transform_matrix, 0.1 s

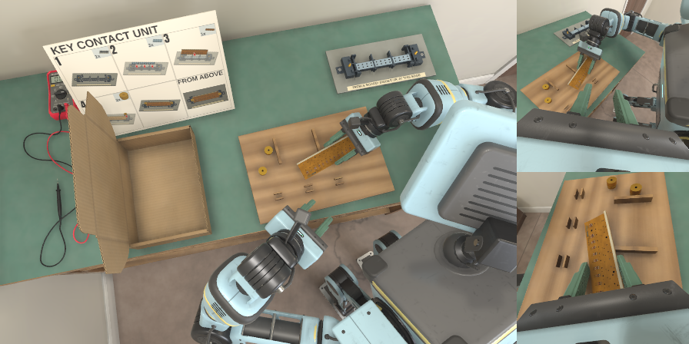R 490 -10 25, 5 70 -72, 100 -7 1, 50. L 367 185 267, 14 -78 -61, -98 -18 0, 40. Base. Camera 353 355 1049, 20 -14 -97, -55 -83 1
right matrix: 0.040 0.998 0.053 0.490 0.715 -0.065 0.696 -0.010 0.698 0.010 -0.716 0.025; gripper: 0.050
left matrix: 0.107 -0.984 0.144 0.367 -0.603 -0.179 -0.777 0.185 0.790 -0.003 -0.613 0.267; gripper: 0.040
base: 0.000 0.000 0.000

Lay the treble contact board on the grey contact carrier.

right matrix: 0.040 0.998 0.053 0.491 0.715 -0.066 0.697 -0.010 0.698 0.010 -0.716 0.028; gripper: 0.041
